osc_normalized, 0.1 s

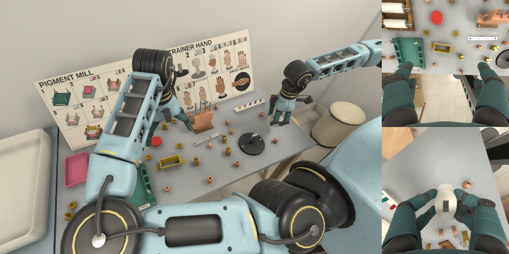R 377 -108 84, 0 0 -100, -85 53 0, 27, tips 19 -21 130, 19 22 131, -19 23 131, -19 -22 131. L 400 339 236, 0 0 -100, 0 -100 0, 112, tips 19 66 131, 19 -66 131, -19 -66 131, -19 66 131. Base. Camera 60 401 676, 57 -23 -79, -41 -91 -3

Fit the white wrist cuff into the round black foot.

[-0.019, 0.089, 0.050, 0.000, 0.001, 0.112, 0.79, 0.000, 0.000, 0.000, 0.000, 0.000, 0.000, 0.000, 0.000, 0.000, 0.000, 0.000, 0.000, 0.000, 0.000, 0.000, 0.000, 0.000, 0.000, -1.00, 0.000, 0.000, 0.000, 0.000, 0.000, 0.000, 0.000, 0.000, 0.000, 0.000, 0.000, 0.000, 0.000, 0.000, 0.000]
